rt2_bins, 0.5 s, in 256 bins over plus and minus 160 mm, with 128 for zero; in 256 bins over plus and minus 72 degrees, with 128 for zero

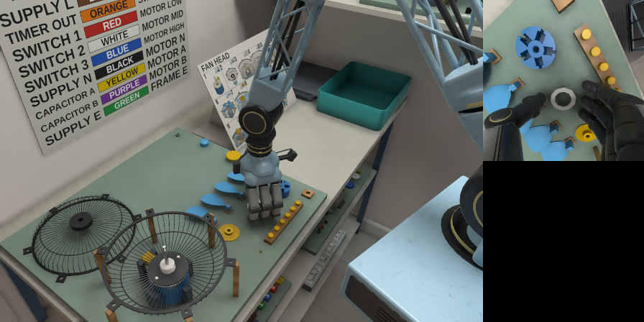R 537 100 42, 0 0 -100, -94 35 0, 61, tips 0 -43 176, 30 41 177, 0 41 178, -30 41 178. Base. Camera -1 584 763, 61 -49 -63, -61 -79 2

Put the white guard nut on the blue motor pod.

0 129 128 127 128 128 128 174 128 136 127 128 123 128 128 123 128 128 123 128 128 128 128
